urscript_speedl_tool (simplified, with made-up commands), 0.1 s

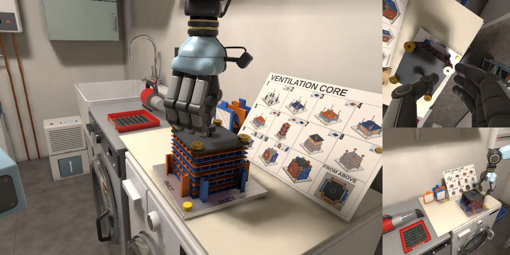R 23 183 519, 0 100 0, -57 0 -82, 34, tips 0 -29 176, 30 27 178, 0 28 178, -30 27 178. Base. Camera 402, 1 36 93, 100 -3 0

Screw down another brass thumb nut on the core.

speedl(in_tool([-0.008, 0.005, 0.050, 0.03, 0.00, -0.84]), a=5)
rq_move(197)
set_thumb([0.000, 0.000, 0.000])
set_index([0.000, 0.000, 0.000])
set_middle([0.000, 0.000, 0.000])
set_ring([0.000, 0.000, 0.000])
set_base([0.000, 0.000, 0.00])
